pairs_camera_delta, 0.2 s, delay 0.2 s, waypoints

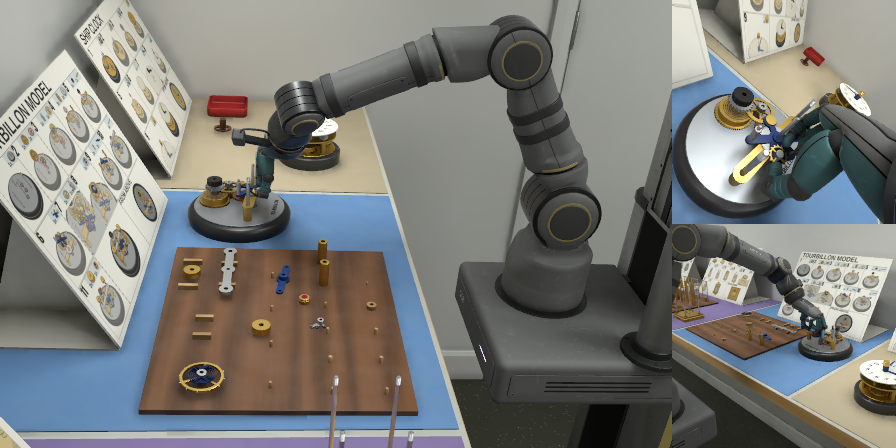R -126 -53 1270, -24 87 42, -15 -46 87, 13, tips 14 19 91, 15 54 92, 6 37 57. Base. Camera 1477, 6 -88 -47

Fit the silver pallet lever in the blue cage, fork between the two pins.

position x=+3 y=-40 z=-22 rotation rx=+0.0 ry=+0.0 rz=+0.0 grip=+2 thumb thumb_x=+0 thumb_y=+1 thumb_z=+0 index index_x=-1 index_y=+5 index_z=+0 middle middle_x=+0 middle_y=+0 middle_z=+4 | base forward=+0 left=+0 turn_left=+0.0
